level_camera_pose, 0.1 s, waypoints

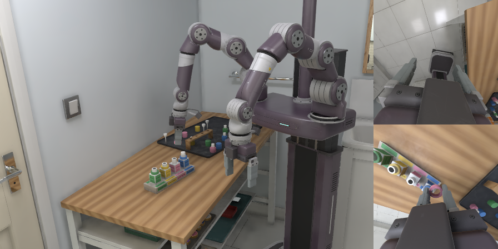R -72 594 1511, -13 99 0, -10 -1 100, 33. L 146 530 1006, 0 100 0, -58 0 82, 94. Base. Camera 742, -2 32 95, 100 5 0
R482648628487599500490499600033 L536633501500600500442500582094 B500500500

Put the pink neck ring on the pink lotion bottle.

R479651610484599496472500596027 L536633502500600500442500582094
